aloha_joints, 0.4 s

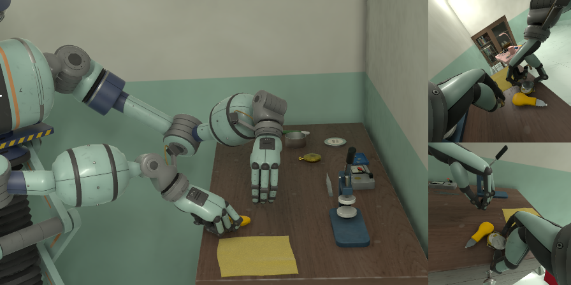R joints 74 -9 -87 62 -127 48 -112, 576 263 3, -14 38 -91, 94 34 0, 25, tips 16 19 106, 16 74 107, 6 44 74, -10 40 66. L joints 38 38 -3 82 73 -87 -38, 605 356 55, 6 -19 -98, -70 69 -18, 0, tips 15 -44 123, 21 -54 126, 4 -52 125, -12 -51 122. Torso joints 302. Camera 1538 -554 680, -71 61 -35, 66 75 -6
[0.671, 0.667, -0.052, 1.423, 1.278, -1.518, -0.660, 0.00, 0.015, -0.044, 0.123, 0.021, -0.054, 0.126, 0.004, -0.052, 0.125, -0.012, -0.051, 0.122, 1.300, -0.150, -1.515, 1.087, -2.224, 0.846, -1.961, 0.26, 0.016, 0.019, 0.106, 0.016, 0.074, 0.107, 0.006, 0.044, 0.074, -0.010, 0.040, 0.066, 0.302]

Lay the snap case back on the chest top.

[0.671, 0.667, -0.052, 1.423, 1.278, -1.518, -0.660, 0.00, 0.015, -0.047, 0.122, 0.020, -0.051, 0.124, 0.005, -0.051, 0.125, -0.012, -0.051, 0.122, 1.300, -0.149, -1.515, 1.089, -2.226, 0.847, -1.959, 0.17, 0.017, 0.023, 0.107, 0.017, 0.066, 0.108, 0.006, 0.044, 0.074, -0.010, 0.040, 0.066, 0.302]
